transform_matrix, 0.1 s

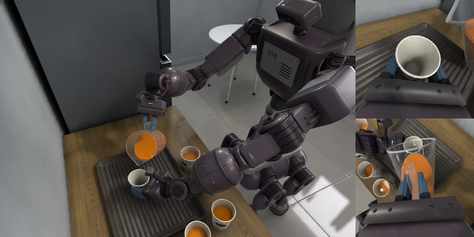R 755 25 199, 41 54 -74, 81 -59 1, 17. L 839 148 54, 66 -67 -35, -71 -70 0, 62. Camera 916 635 777, -32 -69 -65, -91 41 0
right matrix: 0.429 0.807 0.407 0.755 0.598 -0.591 0.542 0.025 0.677 0.011 -0.736 0.199; gripper: 0.017
left matrix: 0.248 -0.712 0.657 0.839 -0.252 -0.702 -0.666 0.148 0.935 0.000 -0.354 0.054; gripper: 0.062

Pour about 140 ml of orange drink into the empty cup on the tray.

right matrix: 0.437 0.804 0.403 0.754 0.602 -0.594 0.533 0.025 0.668 0.010 -0.744 0.201; gripper: 0.000
left matrix: 0.248 -0.712 0.657 0.839 -0.252 -0.702 -0.666 0.148 0.936 0.000 -0.353 0.054
